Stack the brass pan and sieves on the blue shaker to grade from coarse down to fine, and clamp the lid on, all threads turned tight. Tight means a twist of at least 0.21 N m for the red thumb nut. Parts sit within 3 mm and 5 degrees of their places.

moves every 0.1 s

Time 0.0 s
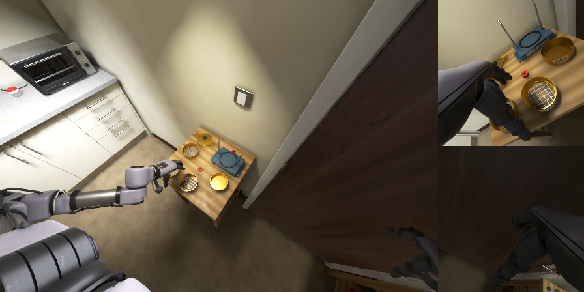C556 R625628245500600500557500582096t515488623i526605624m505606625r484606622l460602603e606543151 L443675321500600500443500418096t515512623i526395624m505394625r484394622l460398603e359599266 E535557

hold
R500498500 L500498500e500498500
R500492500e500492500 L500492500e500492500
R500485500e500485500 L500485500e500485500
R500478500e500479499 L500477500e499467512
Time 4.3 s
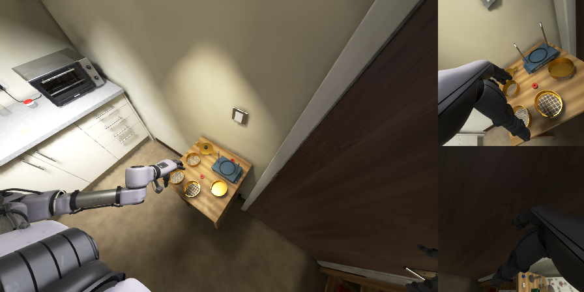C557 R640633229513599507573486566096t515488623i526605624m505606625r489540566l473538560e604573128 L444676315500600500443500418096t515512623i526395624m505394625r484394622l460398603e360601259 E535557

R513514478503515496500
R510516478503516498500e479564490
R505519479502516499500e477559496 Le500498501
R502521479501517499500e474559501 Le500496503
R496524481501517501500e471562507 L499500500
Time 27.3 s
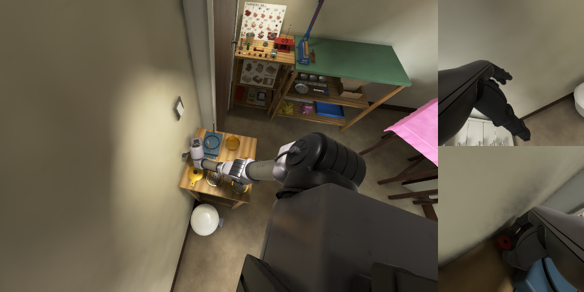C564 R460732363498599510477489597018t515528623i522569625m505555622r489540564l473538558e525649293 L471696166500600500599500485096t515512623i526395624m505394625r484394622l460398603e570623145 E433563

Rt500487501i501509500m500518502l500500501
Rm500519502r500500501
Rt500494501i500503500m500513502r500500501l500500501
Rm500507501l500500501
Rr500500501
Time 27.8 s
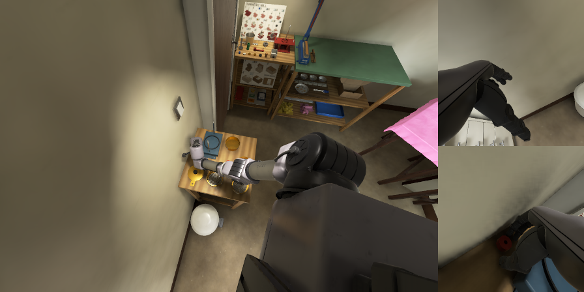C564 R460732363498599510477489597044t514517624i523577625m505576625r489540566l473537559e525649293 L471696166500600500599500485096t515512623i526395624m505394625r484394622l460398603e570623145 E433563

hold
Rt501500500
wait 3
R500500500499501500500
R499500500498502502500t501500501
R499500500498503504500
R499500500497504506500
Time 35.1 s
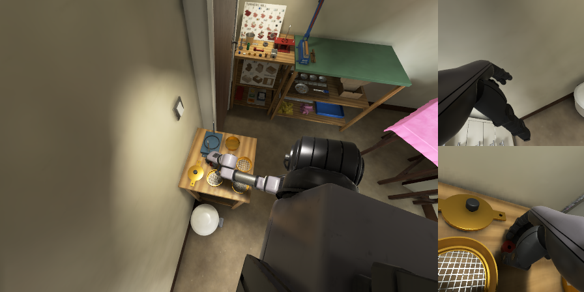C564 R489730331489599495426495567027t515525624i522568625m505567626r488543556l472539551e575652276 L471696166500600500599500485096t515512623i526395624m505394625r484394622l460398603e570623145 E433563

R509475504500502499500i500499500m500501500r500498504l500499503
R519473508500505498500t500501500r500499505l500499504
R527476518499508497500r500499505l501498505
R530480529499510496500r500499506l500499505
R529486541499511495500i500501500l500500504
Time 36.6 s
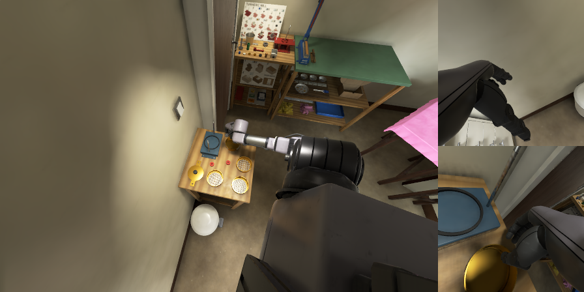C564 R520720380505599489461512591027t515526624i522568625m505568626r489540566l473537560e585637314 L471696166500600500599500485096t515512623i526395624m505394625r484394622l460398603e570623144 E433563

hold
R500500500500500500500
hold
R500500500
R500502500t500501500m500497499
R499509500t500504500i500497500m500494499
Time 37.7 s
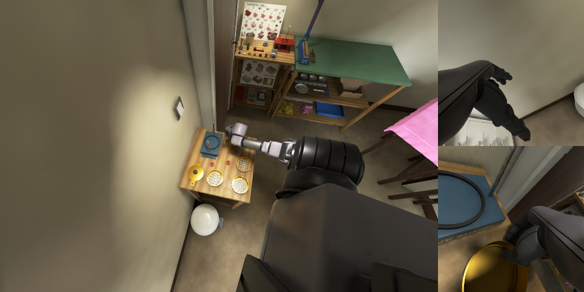C564 R520730380505599489461512591013t515532624i522562625m505559625r489540566l473537560e578641311 L471696166500600500599500485096t515512623i526395624m505394625r484394622l460398603e570623145 E433563

Rt500504500i500496500m500496500
Ri500496500m500495500
Rt500504500i500496500m500495500
Rt500504500i500496500m500495500
Rt500504500i500496500m500501500
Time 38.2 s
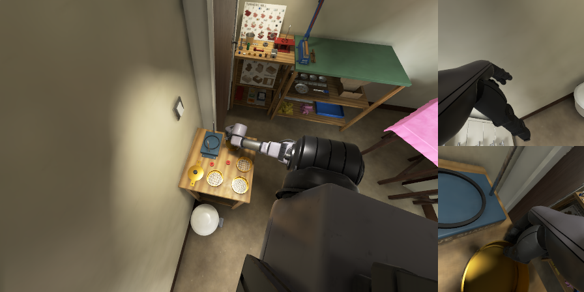C564 R520730381505599489461512591002t515537624i521556625m505552626r489540566l473537560e577642311 L471696166500600500599500485096t515512623i526395624m505394625r484394622l460398603e570623145 E433563

Rt500504500i500496500m500502500
Rt500499500i500496500
Rt500501500i500499500m500499500
Rt502515494i500494497m500491496r500500499l500500498
Rt504530486i499487493m500485492r500500497
Rt506537479i499482491m500482489l500500497
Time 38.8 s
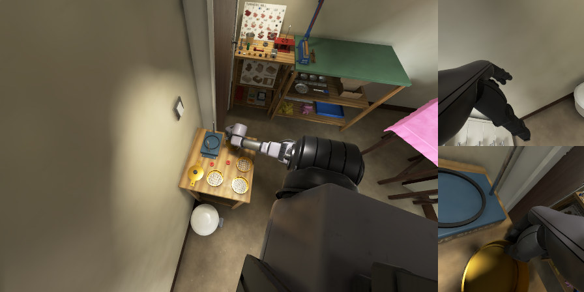C564 R520731380505599489461512591000t515541624i521553624m505552625r489540565l473537558e577642311 L471696166500600500599500485096t515512623i526395624m505394625r484394622l460398603e570623145 E433563

R500500500r500500497
Rr500500497l500500498
Ri499482491l500500498
Rr500500497l500500498
hold
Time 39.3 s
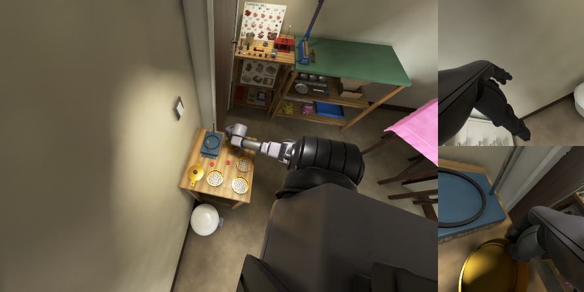C564 R520731380505599489461512591000t515542623i521553624m505551624r489540560l473537555e577642310 L471696166500600500599500485096t515512623i526395624m505394625r484394622l460398603e570623145 E433563

R500498500r500501497l500501498
R500495500
R500490500500499500500
R499485500r500501499l500501498
R495479496500495500500
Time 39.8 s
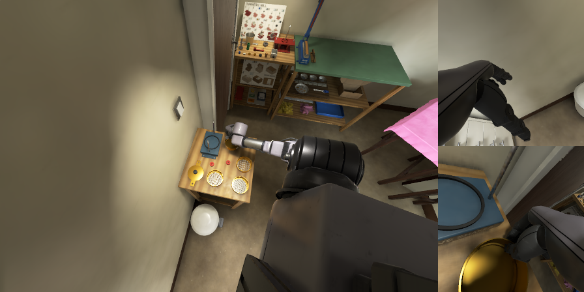C564 R520726380505599489460512591000t515542623i521553624m505551624r488541557l473539552e580640311 L471696166500600500599500485096t515512623i526395624m505394625r484394622l460398603e570623145 E433563

R490476492500491500500
R489479490499489500500t506534481r500501499l500501499
R489483490499489500500
R491488492500491500500
R493492494500493500500
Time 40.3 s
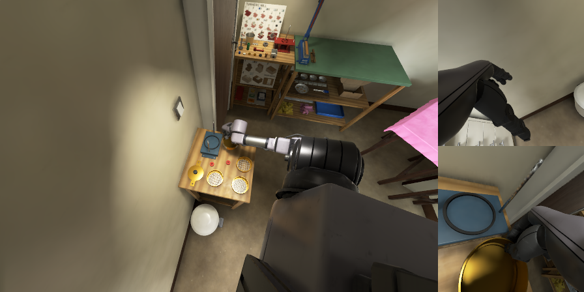C564 R515717376507599491445511583000t515542623i521553624m505551624r488543556l472540551e586636314 L471696166500600500599500485096t515512623i526395624m505394625r484394622l460398603e570623144 E433563

R496497497499496500500
hold
hold
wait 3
R501499501
hold
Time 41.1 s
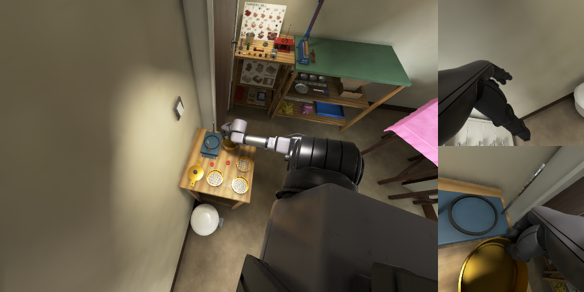C564 R514717375507599490443512581000t515542623i521553624m505551624r488543556l472540551e586636314 L471696166500600500599500485096t515512623i526395624m505394625r484394622l460398603e570623145 E433563

hold
hold
R496497498500497500500
R493494494500493500500
R488491490500489500500
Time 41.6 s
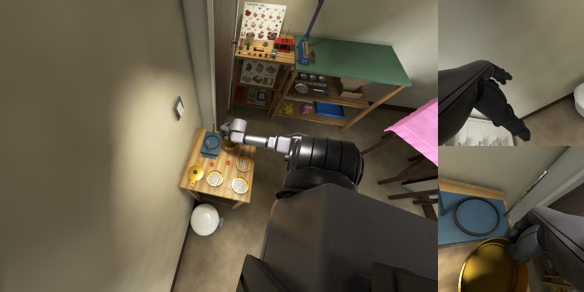C564 R513715374507599491438512578000t515542623i521553624m505551624r488543556l472540551e587636314 L471696166500600500599500485096t515512623i526395624m505394625r484394622l460398603e570623145 E433563

R485489487500485500500
R481488486499482500500
R480489485499480500500
R479490485500480501500
R479492486500480501500
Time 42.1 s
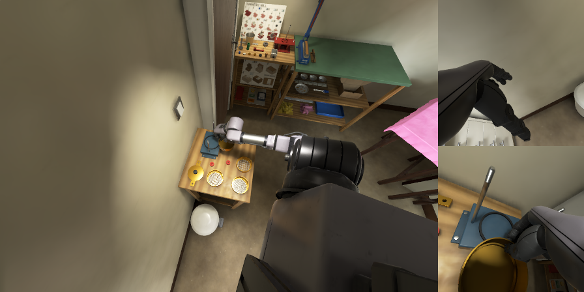C564 R503710366509599494416511553000t515542623i521553624m505551624r488543556l472540551e586635315 L471696166500600500599500485096t515512623i526395624m505394625r484394622l460398603e570623145 E433563

R478493489499480500500
R477493494499480500500
R475494500499480501500
R474496506499481501500
R470499514499484501500
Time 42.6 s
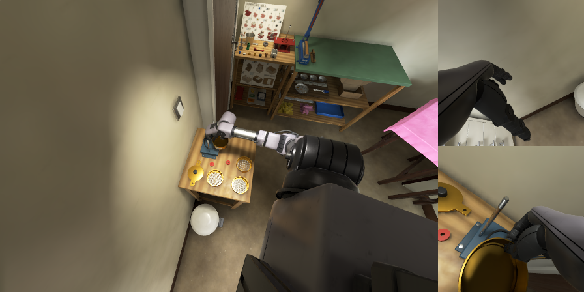C564 R490708366510599496403510521000t515542623i521553624m505551624r488543556l472540551e576638319 L471696166500600500599500485096t515512623i526395624m505394625r484394622l460398603e570623145 E433563

R468503520500487500500
R469510519500495500500
R473516513500502500500
R482518507500506500500
R489515503500506500500
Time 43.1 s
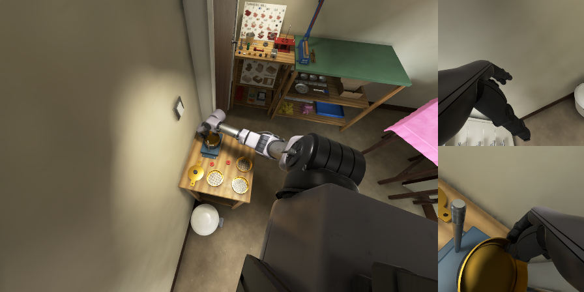C564 R477714373509599496402510518000t515542623i521553624m505551624r488543556l472540551e554642319 L471696166500600500599500485096t515512623i526395624m505394625r484394622l460398603e570623145 E433563

R496509502501504500500
hold
hold
hold
R500503500
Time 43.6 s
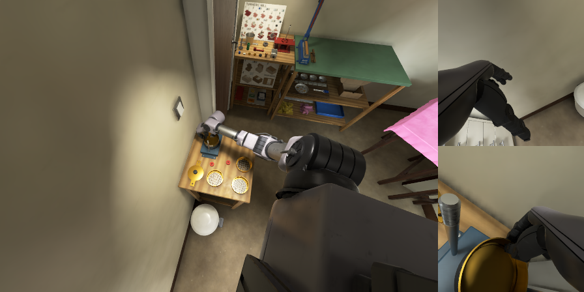C564 R477716373509600497403510520000t515542623i521553624m505551624r488543556l472540551e552642318 L471696166500600500599500485096t515512623i526395624m505394625r484394622l460398603e570623145 E433563

R501507500
R501509500
R500508500
R500507500
R500506500
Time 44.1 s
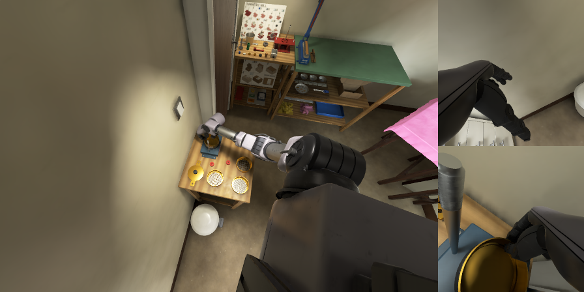C564 R477720373509600496403510520000t515542623i521553624m505551624r488543556l472540551e550643317 L471696166500600500599500485096t515512623i526395624m505394625r484394622l460398603e570623145 E433563

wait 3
R500500500
Rt504526487i499485493m500487492
Rt501509497i500495498m500495498
R500499500t500499500i500501500m500501500
hold
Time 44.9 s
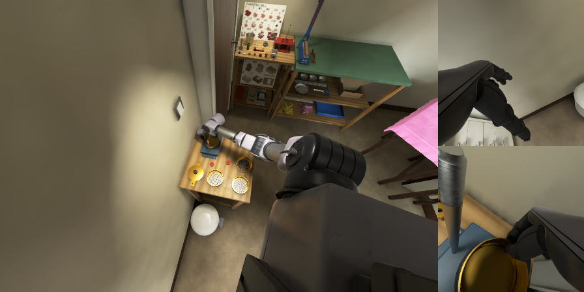C564 R477720373509600497403510520000t515540624i521553625m505552625r488543556l472540551e549643317 L471696166500600500599500485096t515512623i526395624m505394625r484394622l460398603e570623145 E433563

R500499500i500501500m500501500
Rt500500499i500501500m500501500
R500499501t500498500i500503500m500503500
R500497501t500493500i501507500m500509500r500499503l500499502
R500495500t500488500i501510500m500512500r500498506l500498505
R500489499t500489500i501510500m500511500r500497507l501498506
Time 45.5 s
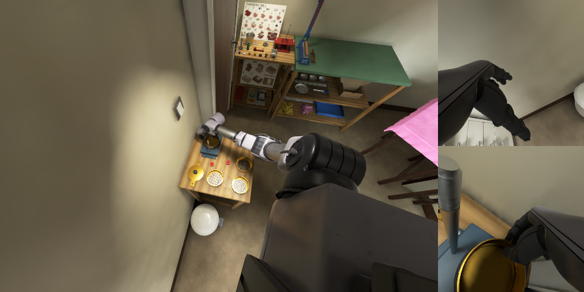C564 R477719373509600497403510520012t515533624i522561625m505561625r488541559l473539553e550643317 L471696166500600500599500485096t515512623i526395624m505394625r484394622l460398603e570623145 E433563

R501482499t500493501r500499506l500499505
R503477499i500503501r500500504l500500504
R507476497r500500503
R517482491
R528488485500499500500
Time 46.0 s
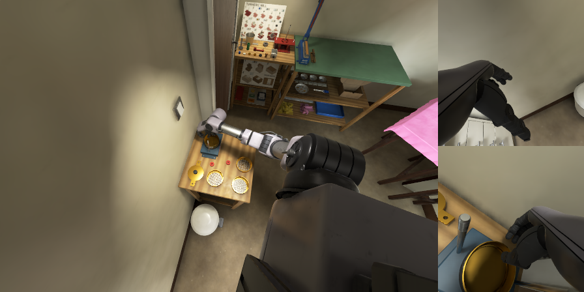C564 R480709371509600497403510520026t515526625i522567626m505567625r489540566l473538559e560641319 L471696166500600500599500485096t515512623i526395624m505394625r484394622l460398603e570623144 E433563

R540494479499498500500
R545496476499497500500
R546499471500496499500
R542503466500495499500
R533505458499494500500
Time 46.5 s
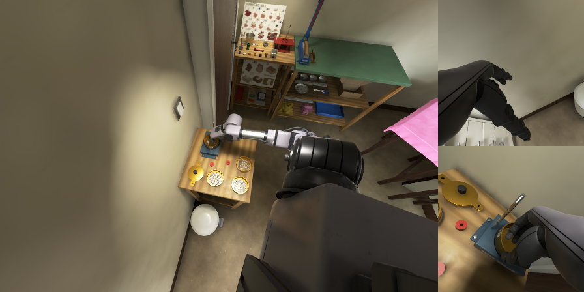C564 R502707358510599498402511515026t515526625i522567626m505567625r489540566l473538559e588631319 L471696166500600500599500485096t515512623i526395624m505394625r484394622l460398603e570623144 E433563

R524506453499492500500
R518507448499491499500
R516508447500491499500
R515508447500491500500
R514508446500491500500
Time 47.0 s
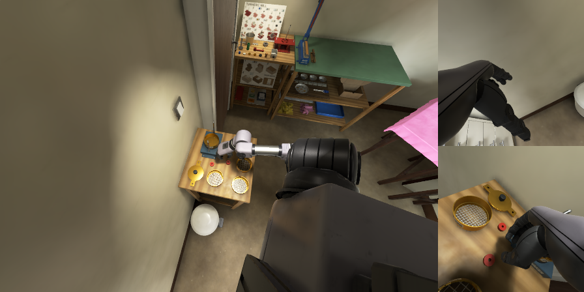C564 R512711332511599500401511500026t515526625i522567626m505567625r489540566l473538559e601632304 L471696166500600500599500485096t515512623i526395624m505394625r484394622l460398603e570623145 E433563

R514508446500491499500
R514509446500491499500
R514509448499491500500
R512510451499492500500
R511512458500493499500
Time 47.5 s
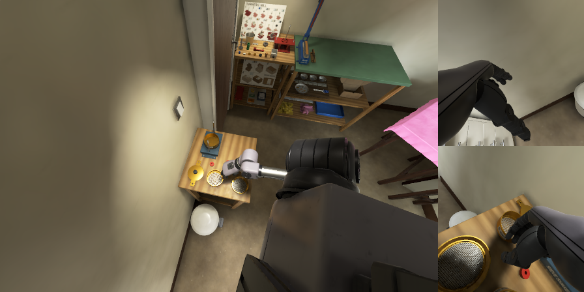C564 R519715305511599502402512484026t515526625i522567626m505567625r489540566l473538559e605636277 L471696166500600500599500485096t515512623i526395624m505394625r484394622l460398603e570623145 E433563

R508513465500494499500
R506513476500496500500
R504511486499498500500
R502506493499499500500
hold
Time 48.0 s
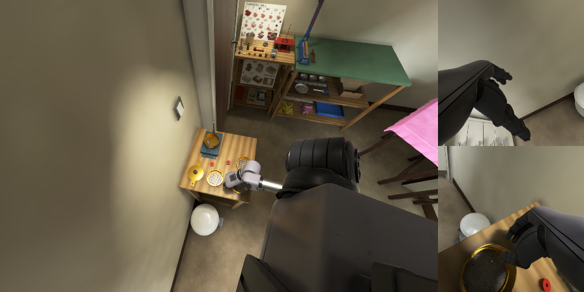C564 R522721293512599503403512478026t515526625i522567626m505567625r489540566l473538559e603637264 L471696166500600500599500485096t515512623i526395624m505394625r484394622l460398603e570623145 E433563

R500500500
hold
R500502500t500503500i500497500m500499501
R500508500t500506500i499494500m500496501
R499516500i499494500m500495500
R500520500t500505500i499493500m500494500
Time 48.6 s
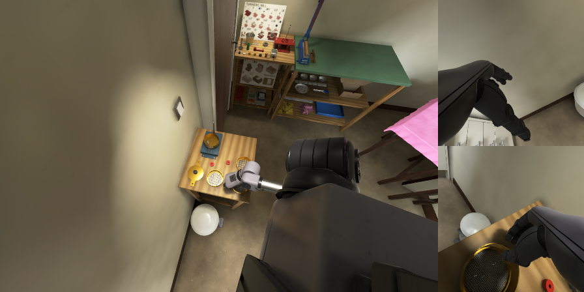C564 R522724293512599502403512478017t515531625i522562626m505564626r489540566l473538559e602638264 L471696166500600500599500485096t515512623i526395624m505394625r484394622l460398603e570623145 E433563

R500519500t500505500i499493500m500494500
R500514500t500505500i499493500m500495500
R500509500t500505500i499493500m500494500
R500504500t500505500i499494500m500494500
Rt500505500m500494500
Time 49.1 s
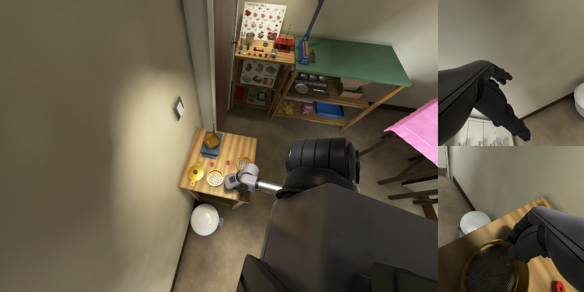C564 R522731293512599502403512478002t515538625i521554627m505555626r489540566l473538559e599640264 L471696166500600500599500485096t515512623i526395624m505394625r484394622l460398603e570623145 E433563

Rt500505500m500495500
Rt501509497i499493498m500496498
Rt503524489i499486494m500491493r500500498l500500498
Rt506536479i498479490m500485489r500500497
Rt506538477i498477489m500484489l500500497
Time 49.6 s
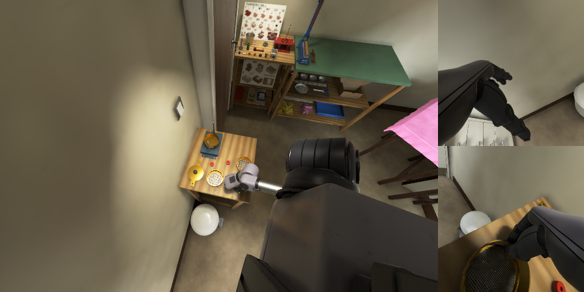C564 R522731293512599502403512478000t514541624i521551626m505551624r489540564l473538558e599640264 L471696166500600500599500485096t515512623i526395624m505394625r484394622l460398603e570623145 E433563

Rt507538478r500500497
Ri498476489m500484491r500500497l500500498
R500498500l500500498
R500495500r500500497l500500498
R500488501
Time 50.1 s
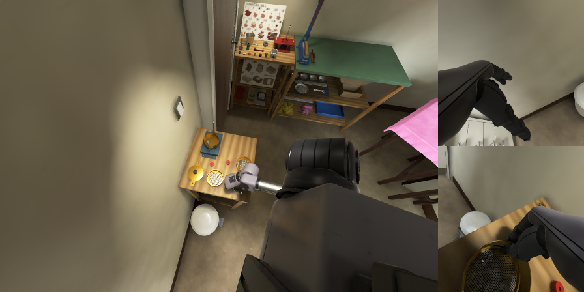C564 R522729293512599502403512478000t514540624i521550626m505551624r489540560l473538554e599640264 L471696166500600500599500485096t515512623i526395624m505394625r484394622l460398603e570623145 E433563

R498482504500501500500r500501497l500501498
R494475512500502500500
R491473519500504500500
R491478521m500485491r500501499l500501498
R493486517500502499500
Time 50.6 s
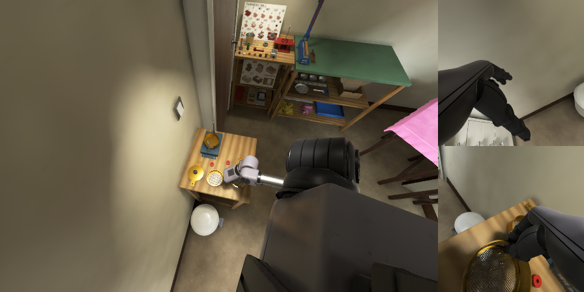C564 R519718301512599502402512482000t514540624i521550626m505551624r488541557l472539552e603638270 L471696166500600500599500485096t515512623i526395624m505394625r484394622l460398603e570623144 E433563

R495493509
R498497503500501500500t508538478r500501499l500501499
hold
hold
R498496507
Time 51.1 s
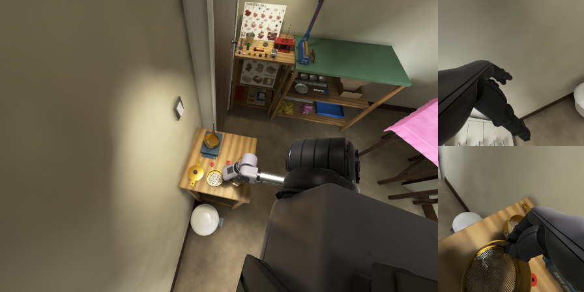C564 R518717302512599502402512483000t514540624i521550626m505551624r488542556l472541551e603638273 L471696166500600500599500485096t515512623i526395624m505394625r484394622l460398603e570623145 E433563

R496492516500501500500
R493489529
R491489538500502500500
R489489547
R488489552500502500500
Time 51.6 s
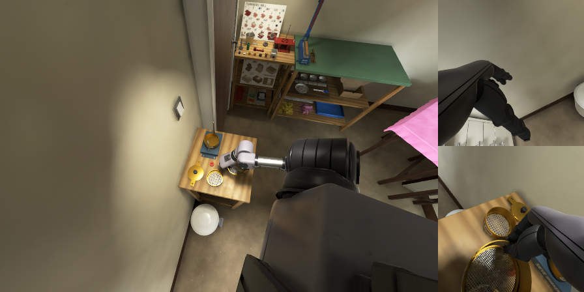C564 R514712320512599501402512485000t514540624i521550626m505551624r488542556l472541551e603635293 L471696166500600500599500485096t515512623i526395624m505394625r484394622l460398603e570623144 E433563

R487490553499502500500
R487491554499502500500
R486491554499502501500
R486490554500503501500
R485491552
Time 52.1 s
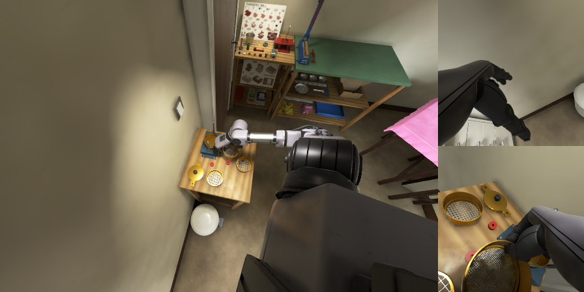C564 R507707347510599499401510489000t514540624i521550626m505551624r488542556l472541551e595627319 L471696166500600500599500485096t515512623i526395624m505394625r484394622l460398603e570623144 E433563

R483492550500502500500
R477494542499500500500
R470496532499498501500
R461500519500496501500t509539477m500486492
R455503511500495500500
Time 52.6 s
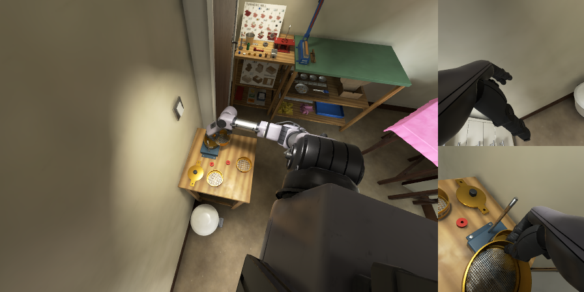C564 R492705364509600498401509486000t514540624i521550626m505551624r488542556l472541551e576632326 L471696166500600500599500485096t515512623i526395624m505394625r484394622l460398603e570623145 E433563

R457505505500494500500
R463506503501494500500
R473505502501495499500
R481504501500497499500
R490502501500498500500
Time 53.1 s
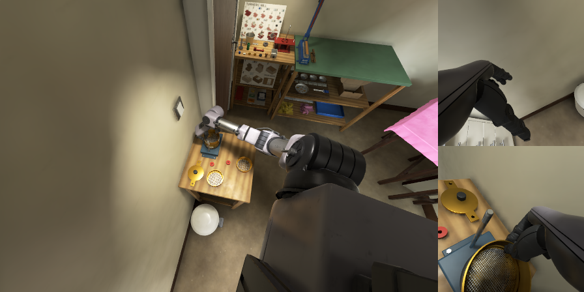C564 R476708366510599498403509478000t514540624i521550626m505551624r488542556l472541551e554639322 L471696166500600500599500485096t515512623i526395624m505394625r484394622l460398603e570623145 E433563

hold
R500500500501500500500
hold
hold
R500503500
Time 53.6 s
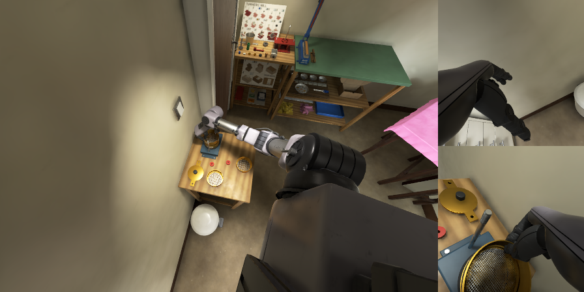C564 R476708366509600499403509478000t514540624i521550626m505551624r488542556l472541551e553640322 L471696166500600500599500485096t515512623i526395624m505394625r484394622l460398603e570623145 E433563

R500506500
R500508500
R500508501
R500507501
R500506500
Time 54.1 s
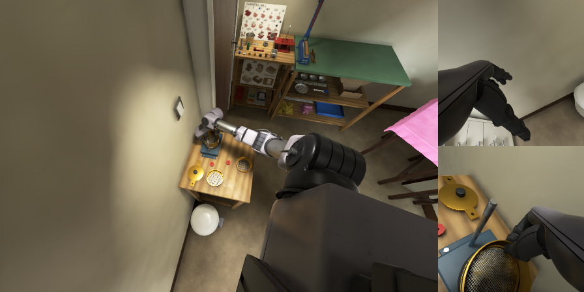C564 R476712366509600499403509478000t514540624i521550626m505551624r488542556l472541551e551640321 L471696166500600500599500485096t515512623i526395624m505394625r484394622l460398603e570623145 E433563

hold
hold
hold
Rt504521491i499488495m500493496
R500499500t500499500i500501500m500499500
Rm500501500
